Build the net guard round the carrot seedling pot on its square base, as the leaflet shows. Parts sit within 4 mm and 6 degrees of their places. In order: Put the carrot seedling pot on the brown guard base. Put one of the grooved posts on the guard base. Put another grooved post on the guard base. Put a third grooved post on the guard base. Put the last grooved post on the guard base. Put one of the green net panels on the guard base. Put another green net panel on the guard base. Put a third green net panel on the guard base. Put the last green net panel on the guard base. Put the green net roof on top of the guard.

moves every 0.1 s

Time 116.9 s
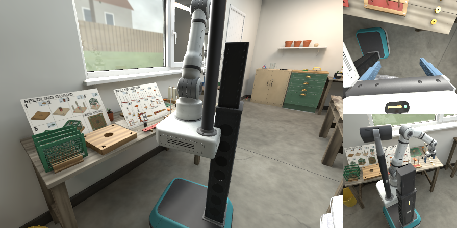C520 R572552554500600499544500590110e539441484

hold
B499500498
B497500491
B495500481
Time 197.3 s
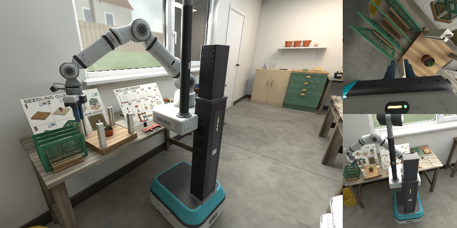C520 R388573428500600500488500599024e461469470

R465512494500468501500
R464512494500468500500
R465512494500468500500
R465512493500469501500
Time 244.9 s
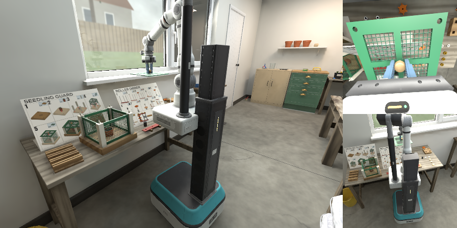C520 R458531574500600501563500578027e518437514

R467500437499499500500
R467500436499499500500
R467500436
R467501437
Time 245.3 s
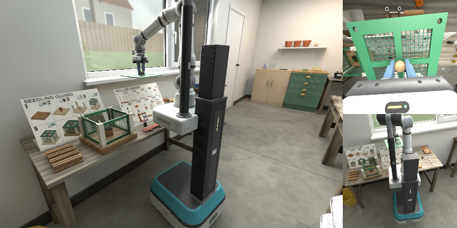C520 R447531551500600501562499578027e522436509

R467502437499499501500
R467504437
R467505436
R467507437499499500500
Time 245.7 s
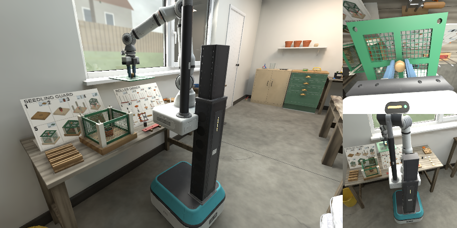C520 R434533522500600501561499579027e519436508

R467510437
R467513438
R467516438
R467521439499499500500
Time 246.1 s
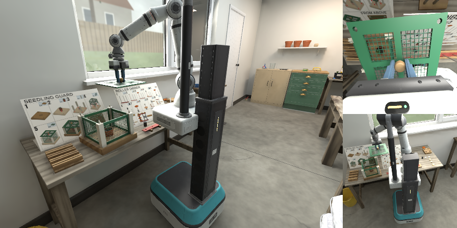C520 R423537500500600501561499579027e506438506

R468526441
R470533445
R472539450
R476544457
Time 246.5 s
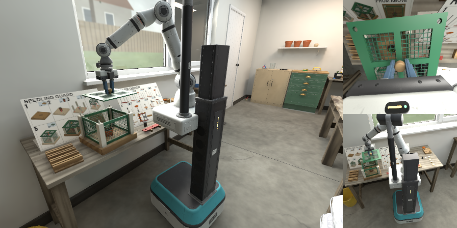C520 R412550478501600501560499580027e489443498

R480546465499500501500
R487542477
R492535486
R496525493
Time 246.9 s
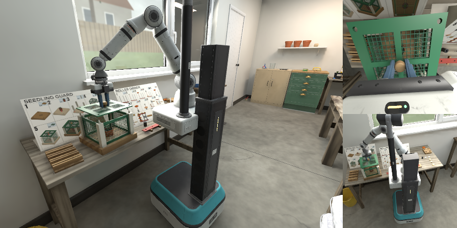C520 R406568467500600500560500580027e476450491

R499516497
R500507500
R500502500
hold
hold
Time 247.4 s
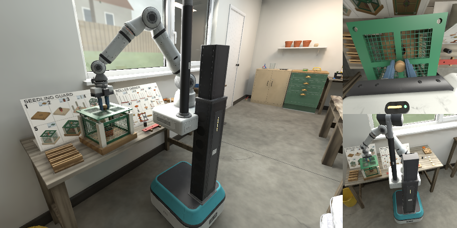C520 R406571466500600500560500580027e473452489

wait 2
R500501500500499500500
R500503499
R500504499
R501505500
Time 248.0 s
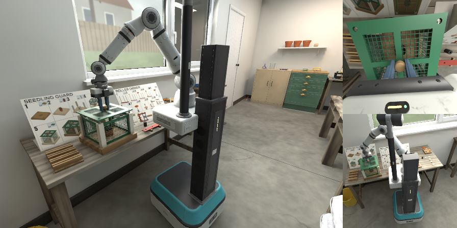C520 R406572466500600500559500581027e473453489

R501505500
R500506500
R500505500
R500505500
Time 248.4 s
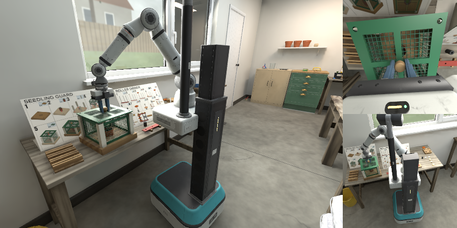C520 R406575466500600500559500581027e471453489

R500505500
R500505500
R500503500
hold
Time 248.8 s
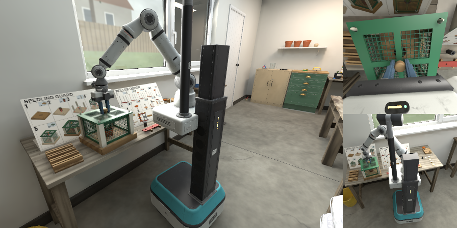C520 R406577466500600500559500581027e470454488

hold
R500501500500500500523
hold
hold
R501502501
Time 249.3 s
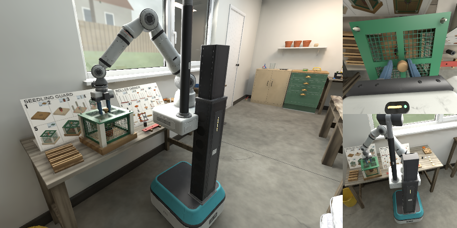C520 R406576466500600500559500580045e470454488

hold
hold
R501499501
R501494501
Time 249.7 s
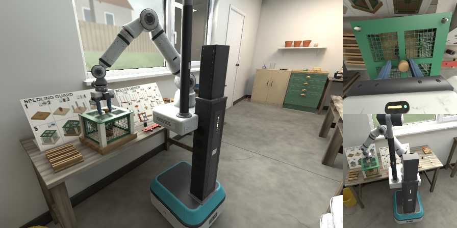C520 R406576466500600500559500580050e470454488

R501482500
R501469500
R506462502
R513463504
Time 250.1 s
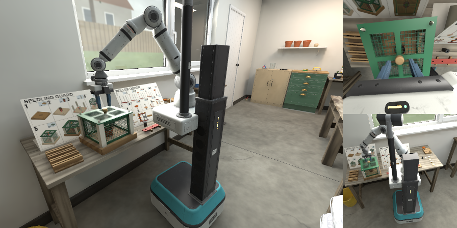C520 R407566466500600500559500581050e477450490

R518469506
R519477506
R516486505
R511491503
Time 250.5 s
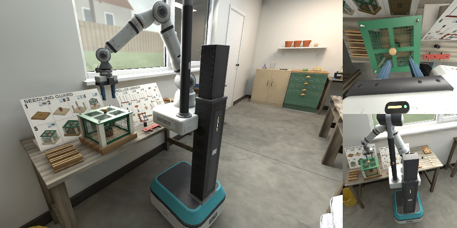C520 R414556469500600500559500580050e487444494

R506495502
hold
hold
hold
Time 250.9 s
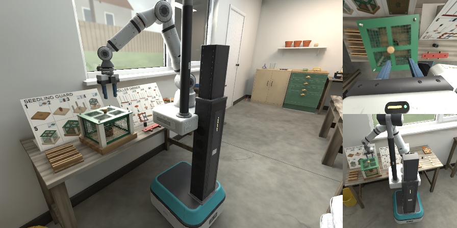C520 R415554470500600500559500581050e489444495

hold
hold
hold
hold
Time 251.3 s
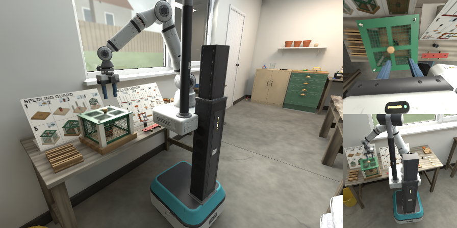C520 R415554470500600500559500580050e488444495

hold
hold
hold
hold
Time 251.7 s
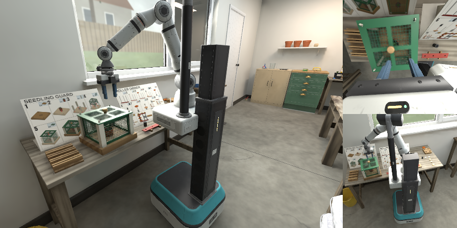C520 R415554470500600500559500580050e488444495

done
